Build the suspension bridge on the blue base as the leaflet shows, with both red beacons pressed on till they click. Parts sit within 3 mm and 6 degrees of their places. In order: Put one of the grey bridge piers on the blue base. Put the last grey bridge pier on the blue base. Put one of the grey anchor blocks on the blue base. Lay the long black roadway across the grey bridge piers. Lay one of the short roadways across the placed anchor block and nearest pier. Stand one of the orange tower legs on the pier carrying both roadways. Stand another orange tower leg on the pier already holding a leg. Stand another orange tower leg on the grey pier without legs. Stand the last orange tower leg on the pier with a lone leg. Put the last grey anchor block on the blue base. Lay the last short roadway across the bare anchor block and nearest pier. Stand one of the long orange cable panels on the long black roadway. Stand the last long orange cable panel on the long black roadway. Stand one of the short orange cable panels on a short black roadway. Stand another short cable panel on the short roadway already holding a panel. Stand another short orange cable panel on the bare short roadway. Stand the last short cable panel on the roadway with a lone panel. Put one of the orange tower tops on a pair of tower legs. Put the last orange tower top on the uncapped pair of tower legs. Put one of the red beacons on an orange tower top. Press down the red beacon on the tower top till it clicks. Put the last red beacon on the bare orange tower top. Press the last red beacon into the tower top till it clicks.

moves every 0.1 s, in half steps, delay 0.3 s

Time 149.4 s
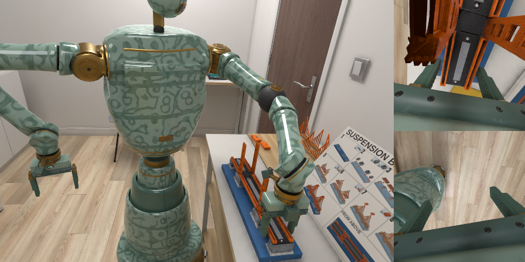C526 R383650419500600500409500459110e342536418 L562636371500600500599500515068e564562441

L500398500e525438506
L503386504500498500500e526434510
L506382511500494502460e527434514
L520394533500480502460
L538416561500462500460
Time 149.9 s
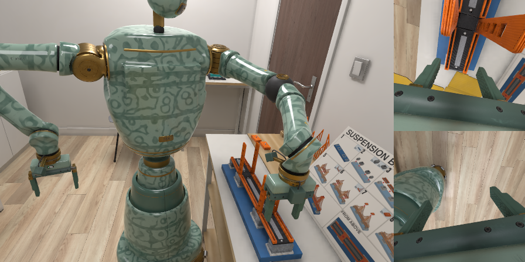C526 R383650419500600500409500459110e342536418 L562616371501600499599499516068e570550443

L554448586502448500490
L563478599502442502500
L565498605502438502500
L565506605502436502500
L566508607502436500500e547486604
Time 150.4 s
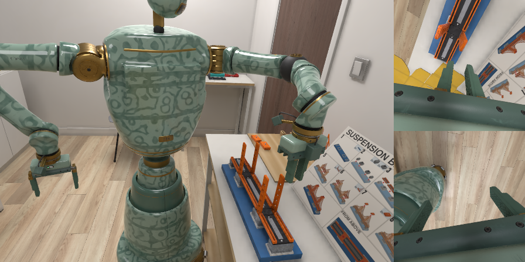C526 R383650419500600500409500459110e342536418 L573598387501600499588500548022e586538459

L566508607502436500500
L566506607502436502500
L566508607502436502500
L565508605502436500500
L566508607502436500500
